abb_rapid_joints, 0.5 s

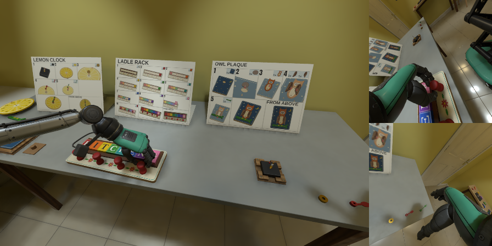R joints 115 90 -85 126 -114 101 -106, 421 -411 270, -1 0 -100, 69 -72 -1, 96, tips 15 -12 123, 21 106 124, 4 106 125, -13 107 122, -28 104 102. L joints 81 76 -87 110 112 -55 -61, 432 241 56, 3 2 -100, -14 99 1, 24, tips 16 -28 124, 24 -72 126, 6 -62 123, -10 -43 57, -22 -42 51. Torso joints 231. Base. Head 11 32. Camera 149 18 493, 75 17 -63, 20 -98 -3
T_ROB_R: MoveAbsJ [115.3,90.4,-85.2,125.8,-113.9,100.7,-105.9], vmax, fine, tool0;
T_ROB_R: g_MoveTo 96.0;
T_ROB_R: Set_thumb [15.0,-12.0,123.1];
T_ROB_R: Set_index [21.1,105.7,124.2];
T_ROB_R: Set_middle [4.0,106.3,125.3];
T_ROB_R: Set_ring [-12.5,106.7,121.6];
T_ROB_R: Set_little [-28.1,104.4,102.2];
T_ROB_L: MoveAbsJ [81.2,76.4,-87.1,109.9,112.1,-55.3,-60.8], vmax, fine, tool0;
T_ROB_L: g_MoveTo 24.2;
T_ROB_L: Set_thumb [15.6,-27.8,123.7];
T_ROB_L: Set_index [23.8,-72.4,125.8];
T_ROB_L: Set_middle [5.7,-61.6,122.9];
T_ROB_L: Set_ring [-10.4,-42.7,56.6];
T_ROB_L: Set_little [-21.9,-41.5,51.5];
Set_torso [231.5];
Set_base [0.0,0.0,0.0];
Set_head [11.4,31.6];

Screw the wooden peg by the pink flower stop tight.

T_ROB_R: MoveAbsJ [115.3,90.3,-85.2,125.8,-113.9,100.6,-105.9], vmax, fine, tool0;
T_ROB_R: Set_thumb [14.9,-12.0,123.1];
T_ROB_L: MoveAbsJ [77.8,85.7,-88.4,128.8,62.8,-40.5,19.9], vmax, fine, tool0;
T_ROB_L: g_MoveTo 39.5;
T_ROB_L: Set_thumb [14.6,-19.3,124.8];
T_ROB_L: Set_index [23.8,-74.4,125.8];
T_ROB_L: Set_middle [6.7,-74.1,125.7];
T_ROB_L: Set_ring [-10.3,-41.1,64.4];
T_ROB_L: Set_little [-21.5,-39.7,58.1];
Set_head [11.5,31.5];
